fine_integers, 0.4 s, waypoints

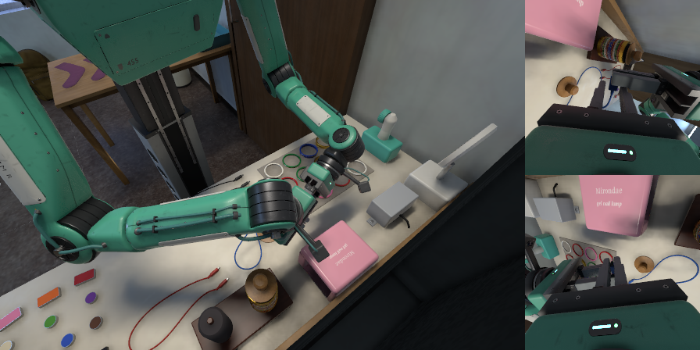R 488 27 966, 0 47 -88, 2 -88 -47, 8. L 464 35 963, 2 -88 -48, 0 -48 88, 27. Base. Camera 634 -213 1479, -47 42 -78, 70 71 -5
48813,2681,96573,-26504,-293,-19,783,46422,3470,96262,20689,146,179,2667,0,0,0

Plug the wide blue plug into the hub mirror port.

48849,2654,96549,-26503,-291,-18,2183,46398,3479,96271,20690,143,184,48,3,-2,1
